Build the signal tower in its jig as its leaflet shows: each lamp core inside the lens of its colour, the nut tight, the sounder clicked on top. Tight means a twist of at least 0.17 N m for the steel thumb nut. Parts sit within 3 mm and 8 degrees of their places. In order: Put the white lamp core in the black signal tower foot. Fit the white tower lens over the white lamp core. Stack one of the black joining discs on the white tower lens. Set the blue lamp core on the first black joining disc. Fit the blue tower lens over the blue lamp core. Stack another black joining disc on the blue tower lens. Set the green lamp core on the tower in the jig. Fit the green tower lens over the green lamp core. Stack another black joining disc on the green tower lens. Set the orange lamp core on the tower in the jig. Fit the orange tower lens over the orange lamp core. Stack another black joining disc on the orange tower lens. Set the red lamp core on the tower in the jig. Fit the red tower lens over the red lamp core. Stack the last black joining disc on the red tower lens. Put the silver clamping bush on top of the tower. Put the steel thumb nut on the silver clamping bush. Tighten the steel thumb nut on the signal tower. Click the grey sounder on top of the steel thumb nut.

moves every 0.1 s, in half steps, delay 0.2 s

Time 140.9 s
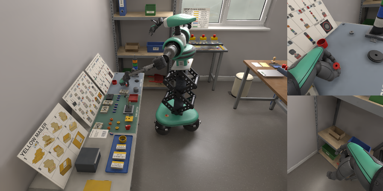C534 R517658842462592488468500595043t515507624i515586626m506544574r490540566l479539560e629624828 L451735648524592530580499440010t515471624i515436625m506456572r490460564l478461558e528652596

L500482500m500500497r500499498
L500460504m500500497r500499498
L504434512
L510414529
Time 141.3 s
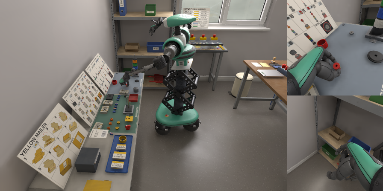C534 R517658842462592488468500595043t515507624i515586625m506544574r490540566l479539560e629624828 L451734648524592530580499440010t515471624i516437625m507456568r490459561l479460555e529651595

L518404554
L524402573
L526402583
L527404585
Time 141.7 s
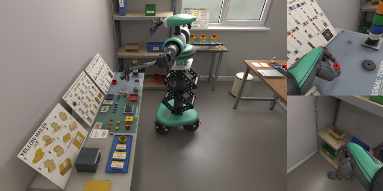C534 R517658842462592488468500595043t515507624i515586626m506544574r490540566l479539560e629624828 L452721652523592530580500440010t515471624i516437625m507456566r490459560l479460554e533646593

L528404587
L528406587
L528406587
L527406585
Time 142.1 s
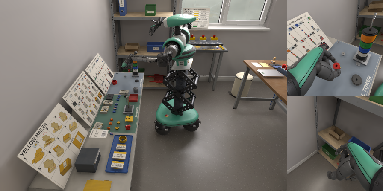C534 R517658842463592488468500595043t515507624i515586626m506544574r490540566l479539560e629624828 L458699671523592531580500440010t515471624i516437625m507456566r490459559l479460554e534644593

L527406585
L528410587
L531420592e438508538
L530442590
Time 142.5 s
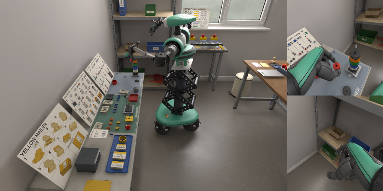C534 R517658842462592488468500595043t515507624i515586625m506544574r490540566l479539560e629624828 L464680688524592531579500439010t515471624i516437625m507456566r490459559l479460554e528646596

L525470581
L519492555
L509498527502500499500
L503498505t501495499r500499499l500499499
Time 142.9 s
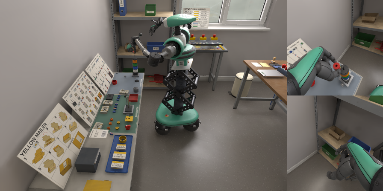C534 R517658842462592488469500595043t515507624i515586626m506544574r490540566l479539560e629624828 L469668706524592531579500439010t515471624i516437625m507456566r490459559l479460554e516648604

hold
hold
L501508502
L499518503497500499500
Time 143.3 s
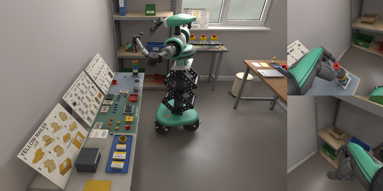C534 R517658842462592488468500595043t515507624i515586626m506544574r490540566l479539560e629624828 L471667710525592531579500439010t515471624i516437625m507456566r490458559l478459554e514648606

L500524500
L500526500
L500538500
L500552500
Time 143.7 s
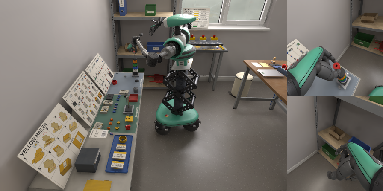C534 R517658842462592488468500595043t515507624i515586626m506544574r490540566l479539560e629624828 L471670710525592530579499439010t515471624i516437625m507456566r490458559l478459553e514649606

L500554500
L502544499t501496499i500503499
L500528500t500499500i500501500
L500514500t500501500i500499500
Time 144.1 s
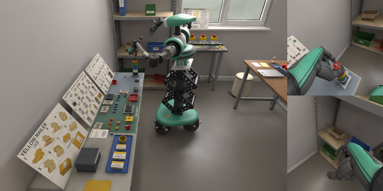C534 R517658842462592488468500595043t515507624i515586626m506544574r490540566l479539560e629624828 L471680710525592530579498439010t515471624i516437625m507456566r490458559l478459553e515651605

L500504500t500502500i500499500
Lt500502500i500498500
Lt500503500i500497500
Lt500505500i500494500m500500501r500500501l500500501
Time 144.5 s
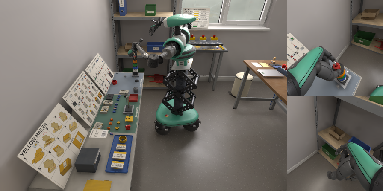C534 R517658842462592488468500595043t515507624i515586625m506544574r490540566l479539560e629624828 L471684710525592530579499439012t515473624i515435625m507456566r490458559l478459553e515651604

Lt500506500i500493500m500500502r500500502l501502503
Lm500500506
Lm500500506r500500502l500500503
L491496487r500500502l500500503
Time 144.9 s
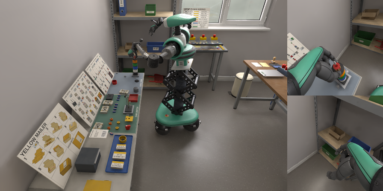C534 R517658842462592488468500595043t515507624i515586625m506544574r490540566l479539560e629624828 L471684710525592530579499439018t515476624i515431625m507456567r490458559l478459554e516651604

L476490465m500500503l500500502
L456494444500490500500t500502500i500498500r499500502l500501502
L441512431500476500500r499500502
L432536427500460500500t500503500i500497500
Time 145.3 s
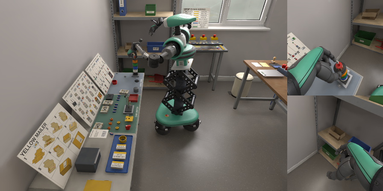C534 R517658842462592488468500595043t515507624i515586625m506544574r490540566l479539560e629624828 L469683707525592530579499439023t515479624i515427625m507456573r490458562l479460558e517651603

L430554428500448500500r500500502
L432564431500440500500t500504500i500496500r500501501
L432568436501438502500
L432568436499436503500t500505500i499496500r500501501
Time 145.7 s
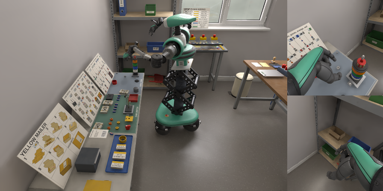C534 R517658842462592488468500595043t515507624i515586626m506544574r490540566l479539560e629624828 L457687695519592534590498455027t515482624i515424626m507456574r490458564l478461559e522649599

L430568437499436503500t500503500
L431568439499438503500t500504500i500496500
L432568440501438502500
L431568439500436500500t500504500i500496500e471524523
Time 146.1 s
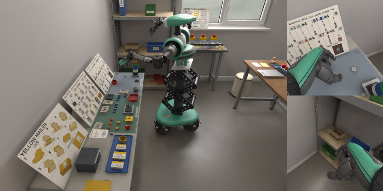C534 R517658842462592488468500595043t515507624i515586625m506544574r490540566l479539560e629624828 L443701681503592539600498496033t515486624i515420626m507456574r490459565l478461559e523651598

L431568439498436501500
L440564447499446503500t500503500i500497500
L457566463499460503500
L474550480499476503500
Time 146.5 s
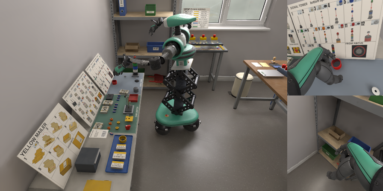C534 R517658842462592488468500595043t515507624i515586625m506544574r490540566l479539560e629624828 L427716667485592535590498543040t515490624i515416626m507456574r490460566l478461559e518656603

hold
hold
L501498502
hold
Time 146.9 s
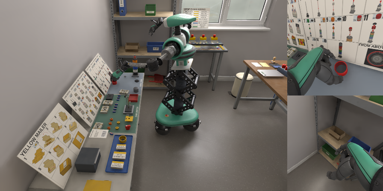C534 R517658842463592488468500595043t515507624i515586626m506544574r490540566l479539560e629624828 L421727662478592531580499559042t515492624i515414626m507456574r490460566l478461559e515661607

hold
L500500500
L497508504
L491522513
L488534517t500494500i500505500
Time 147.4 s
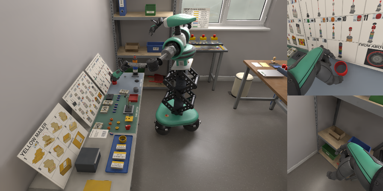C534 R517658842462592488468500595043t515507624i515586625m506544574r490540566l479539560e629624828 L421726662477592531580500559042t515492624i515414626m507456574r490460566l478461559e515661607

L492538511t500488500i500511500
L497530504i500511500
L500516500t500496500i500503500m500500499r500500499
Lt501496499i501504499m500500497r500500497l501499498
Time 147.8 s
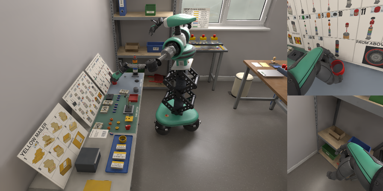C534 R517658842463592488468500595043t515507624i515586626m506544574r490540566l479539560e629624828 L419732664478592531581500559035t515487624i515419626m507456574r490460566l478461559e512664610

L502500499t501495499i501505499
Lm500500497r500500497l501499497
L500496500t500495500m500500497r500500497
L500486500i500505500m500500497l500500498
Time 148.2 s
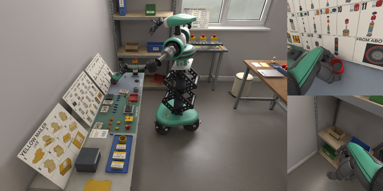C534 R517658842462592488468500595043t515507624i515586626m506544574r490540566l479539560e629624828 L419734664477592531580500559029t515483624i515423625m507456572r490459563l479460558e512665611

L500468500m500500497r500499497l500500498
L507440505500506500500m500500497
L519416515500516500500
L539402532500534500500
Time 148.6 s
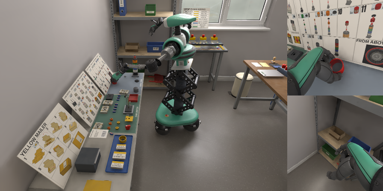C534 R517658842462592488468500595043t515507624i515586625m506544574r490540566l479539560e629624828 L419732664477592531580500559028t515483624i515423625m507456568r490459561l479460555e513664610

L556400548499552498500
L566402559501562497500
L569404561502564499500
L567404562502566499500
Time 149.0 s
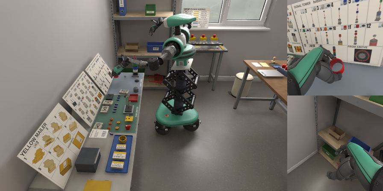C534 R517658842462592488468500595043t515507624i515586625m506544574r490540566l479539560e629624828 L426714670484592535591500542028t515483624i515423626m507456566r490459559l478460554e517657604

L567402562500566500500
L567404562502566499500
L569404561502564499500
L568404564501564497500e481486512
